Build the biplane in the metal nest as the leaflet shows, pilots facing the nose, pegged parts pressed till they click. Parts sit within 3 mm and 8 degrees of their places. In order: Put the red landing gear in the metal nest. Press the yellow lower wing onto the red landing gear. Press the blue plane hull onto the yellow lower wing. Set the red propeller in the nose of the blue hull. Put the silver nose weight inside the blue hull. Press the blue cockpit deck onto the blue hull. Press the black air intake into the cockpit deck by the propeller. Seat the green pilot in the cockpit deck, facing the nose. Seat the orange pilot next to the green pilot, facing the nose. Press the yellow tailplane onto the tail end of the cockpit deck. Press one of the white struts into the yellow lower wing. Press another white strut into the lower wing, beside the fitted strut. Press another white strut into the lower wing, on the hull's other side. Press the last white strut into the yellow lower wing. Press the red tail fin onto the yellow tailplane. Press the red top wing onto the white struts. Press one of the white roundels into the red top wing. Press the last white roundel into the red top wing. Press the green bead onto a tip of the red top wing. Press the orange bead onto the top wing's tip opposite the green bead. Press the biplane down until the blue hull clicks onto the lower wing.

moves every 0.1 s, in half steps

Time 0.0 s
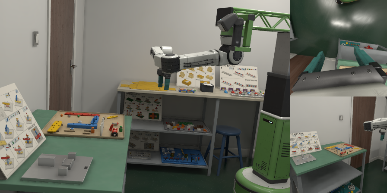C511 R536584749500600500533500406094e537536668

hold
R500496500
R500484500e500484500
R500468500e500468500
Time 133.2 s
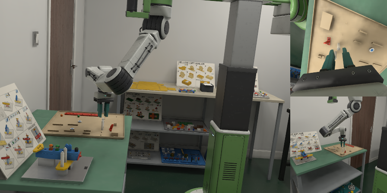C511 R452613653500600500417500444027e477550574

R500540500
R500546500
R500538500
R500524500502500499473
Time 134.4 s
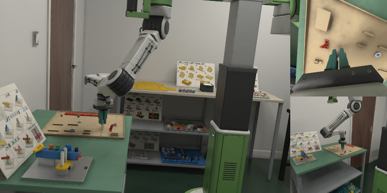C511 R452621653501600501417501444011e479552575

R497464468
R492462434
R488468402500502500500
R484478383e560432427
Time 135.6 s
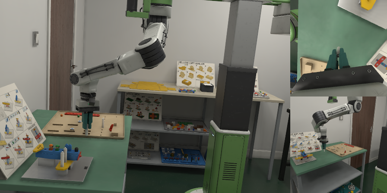C511 R443608584500600500415500447011e508517547

R483488371
R483486371
R483488371500502503500
R485490373
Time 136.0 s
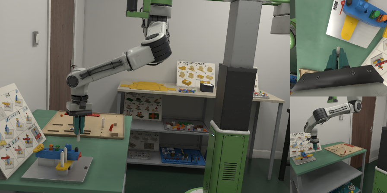C511 R440606560500600501414500449011e513512546

R486496385498502501500e496492498
R486500399
R491508430500502500500
R496514461500502500500
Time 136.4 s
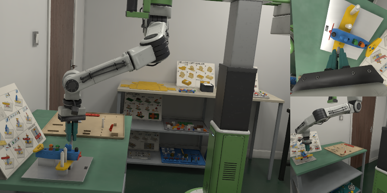C511 R437607538500600501413501450011e512512546

R497510485
hold
R500500500
hold
hold
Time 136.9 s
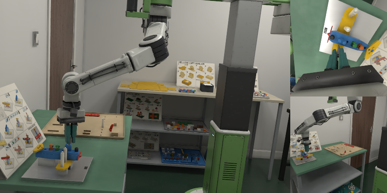C511 R437608536500600501413500450011e511513546

R500508500499500498500
R500516500
R501518502
R501514502
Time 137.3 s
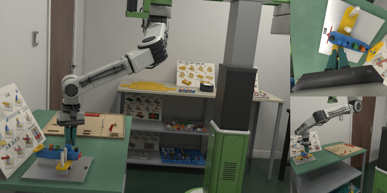C511 R437611536500600500413500450011e510515546

R500514500
R500514500
R500514500
R500516500
R500518500
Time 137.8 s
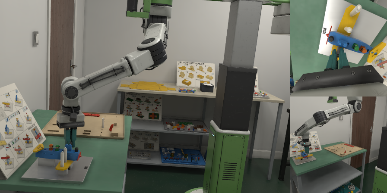C511 R437612536500600500413501450011e509516547

hold
hold
R501510502
R501502502500500500513
R501500502
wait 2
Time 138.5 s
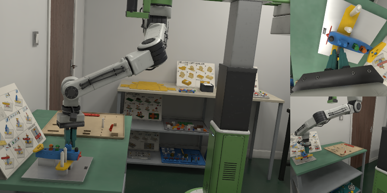C511 R437612536500600500413500450011e510516547

hold
hold
hold
hold
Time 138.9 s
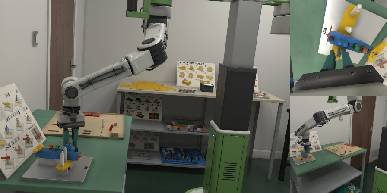C511 R437612537500600500413501450024e510516547

R500498500
R500486500
R501470502e503476493
R501458512
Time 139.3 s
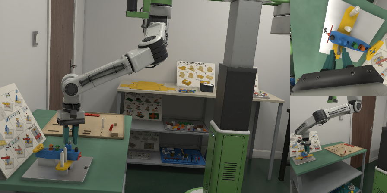C511 R437608537500600500413501450024e510514546

R504454529500500500503
R506468567
R511484603500498500500e508486497
R515498627e499492498
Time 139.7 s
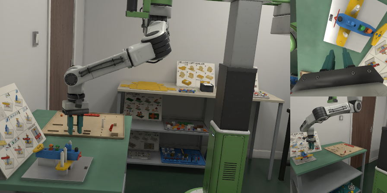C511 R439603553500600500414500449027e513509545

R516502631500498500500
R516506634
R516506634502498499500
R516506634
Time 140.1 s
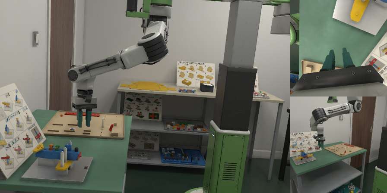C511 R442604581500600500414500448027e510511546

R516506634500496500500e451530511
R516508634
R515506633
R515506633502498499500
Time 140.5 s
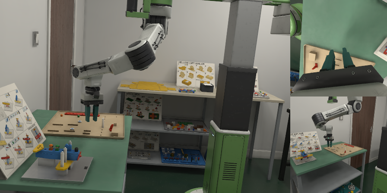C511 R445605609500600500415500447027e498520549

R515506633
R516506631500498500500
R516506631500498500500
R516506634500498500500
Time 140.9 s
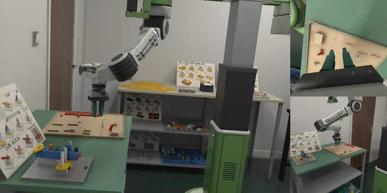C511 R448607637500600500416500446027e482534560

R515508633500498500500
R515512623500498500500
R512516605500498500500
R510520572
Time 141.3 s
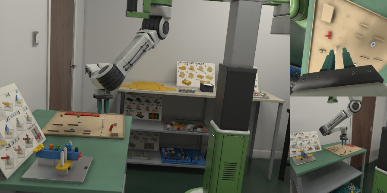C511 R451610662500600500417500444027e468548579

R505520541
R503512518
hold
hold
hold
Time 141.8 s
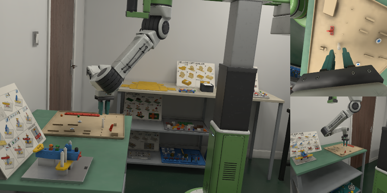C511 R452612665500600500417500444027e466551584

R499512498
R499526496
R499540496
R499544498
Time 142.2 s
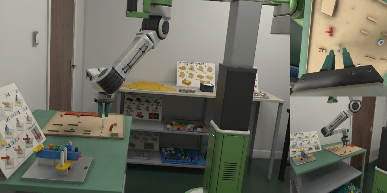C511 R452617664500600500417500444027e468552583

R500538500
R500524500500498500473
hold
R500502500
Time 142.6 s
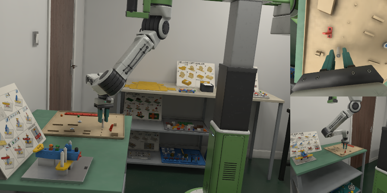C511 R452623664500600500417500444027e469554584

R500500500
hold
hold
R500498500
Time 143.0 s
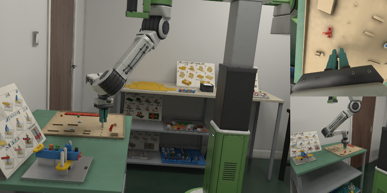C511 R452623664500600500417500444011e469554584

R500486500
R501472494
R497464468
R492462434500502500500
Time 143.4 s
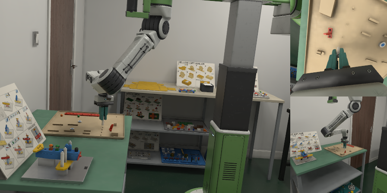C511 R451618662500600500417500444011e469551581

R487468401
R485478380500502500500
R485484370500502500500
R485486370500502500500
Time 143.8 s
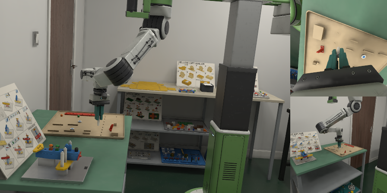C511 R448613638500600500416500445011e479537563

R485488370500502500500
R484488369500502500500
R485488370500502500500
R483486371500502500500
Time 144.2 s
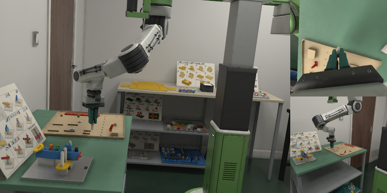C511 R445610611500600500416500446011e494522551

R483486371500502500500
R482488370500502500500
R485488370
R485486370498502501500
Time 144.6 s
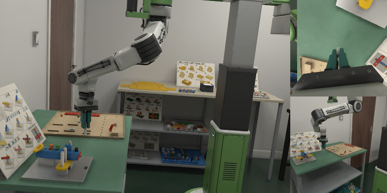C511 R442608583500600500415501448011e505512546

R483486371
R485490373500504500500
R486496382e513490498
R487500396e504496499
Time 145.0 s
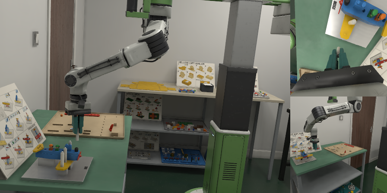C511 R438606557500600501414501449011e510508545

R490508428498502501500e498506501
R495514459e497510502
R498510484
hold
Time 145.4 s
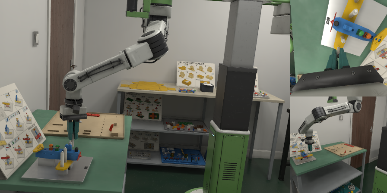C511 R437607546500600500413500450011e510509545

hold
hold
R500508503
R500518503
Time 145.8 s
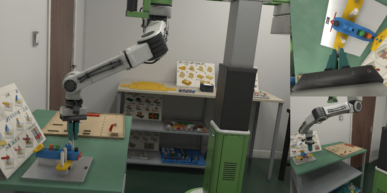C511 R437609546500600500413500450011e509510545

R500518503
R500514500
R500514500
R500516500
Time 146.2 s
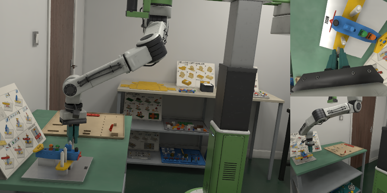C511 R437612546500600500413500450011e509512546

R500514500
R500516500
R500516500500500500500
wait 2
R501508502
R501502502500500500513
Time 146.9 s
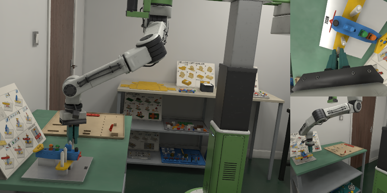C511 R437612546500600500413500450011e508513546

R501500502
hold
hold
R500500500
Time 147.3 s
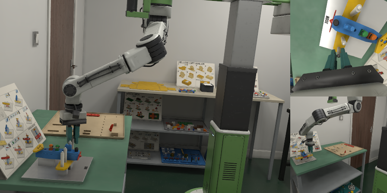C511 R437612547500600500413500450021e508513546

hold
R500496500
R500486500
R501472502
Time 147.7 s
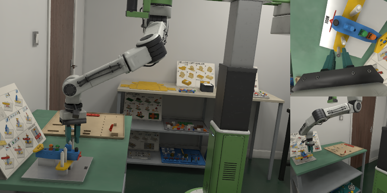C511 R437611547500600500413500450024e509512546

R503460510500506500500
R507456527500514500525e507466493
R515470561500530500500e507464493
R525488596500546500500
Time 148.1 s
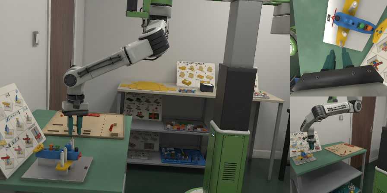C511 R438604553500600500408500460024e510506544

R530504619500556500500
R532510625502560499500
R531514628502562499500e471502501
R531512628500562500500e455502503
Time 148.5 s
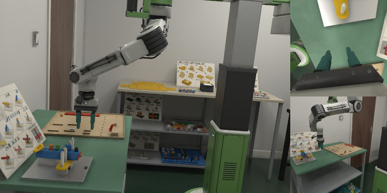C511 R445605578500600500400500502049e508505545

R532512630500562500500
R534514629502562499500
R533514627502562499500
R531512628502562499500
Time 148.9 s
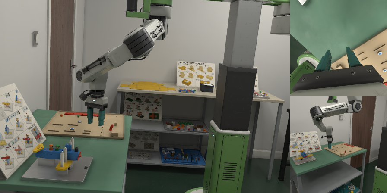C511 R452608605500600500411500546049e494509547

R531512628500562500500
R532514630500562500500
R534514629500562500500
R532514625500560500500e395560581
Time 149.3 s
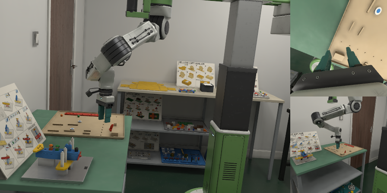C511 R458611633500600500441500580049e471519558

R529518612500554500500e409558586
R525520596500546500500e425552584
R517522564500532500500
R510520537502518499500
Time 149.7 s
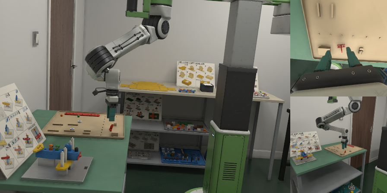C511 R463615653500600499471500596049e455530575

R503512515
R501504504500502500500
hold
hold
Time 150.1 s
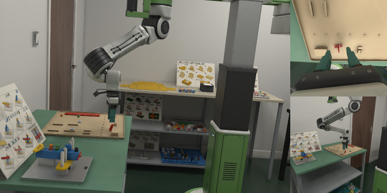C511 R464617655500600500474500597049e454531577

R500508500
R500520500
R500534500
R499544498
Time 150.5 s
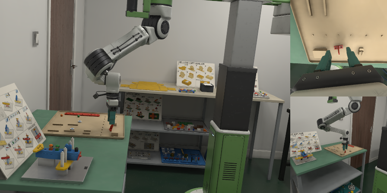C511 R464621654500600500474500596049e455533578

R502544499
R502540499
R500528500
R500518500501500502460
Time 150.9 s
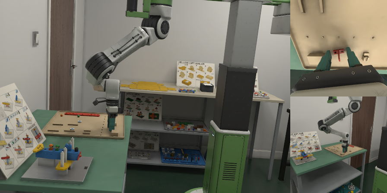C511 R464630654500600500474500596049e456536579

R500508500501500502460
R500502500500500500460
hold
hold
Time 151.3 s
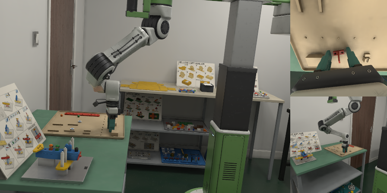C511 R464631654500600500474500597044e456537579

R500500500500500500460
R500500500500500500465
hold
R500496500
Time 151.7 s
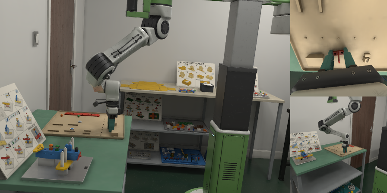C511 R464631654500600500474500597033e456537579

R500486500
R499470498
R494448485500490500500e509474471
R486434463500476500500e525462450
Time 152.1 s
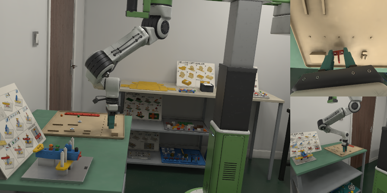C511 R463625653500600500471500596033e456534577

R471442430500454500500e554452424
R460458403500436500500e580448413
R452472386500426500500e598452414
R452482382500424500500e602460429
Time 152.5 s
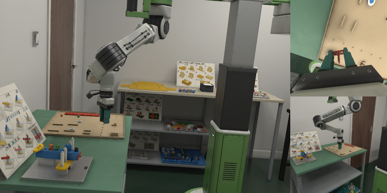C511 R455615635500600500435500576033e471524560

R450486380500424500500e599468443
R450486380500424500500
R449486382500422500500
R449488382500422500500
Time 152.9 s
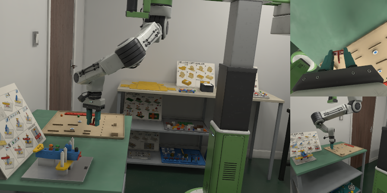C511 R445612610500600500404500529033e491518550

R452488382498424501500
R452486382498424501500
R450486383500424500500
R449488382500422500500
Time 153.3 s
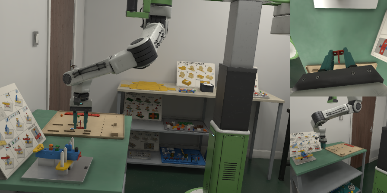C511 R434609585500600500404500473033e501517548

R449488382498422501500
R452486382498424501500e496502501
R452486382498424501500e484500502
R449486382498424501500e472502506
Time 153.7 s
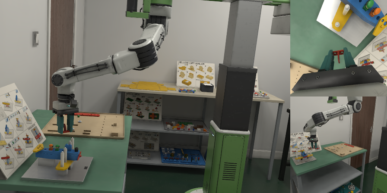C511 R424606559500600500433500425033e500518548

R450486383500424500500e461502508
R452488386500426500500e451502511
R456496398498432501500e448504513
R462502417498444501500
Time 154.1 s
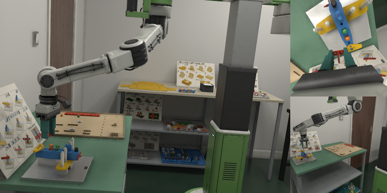C511 R414604536500600501481501402033e491519550

R473510443498462501500
R484514467498480501500
R493510487497492500500
hold
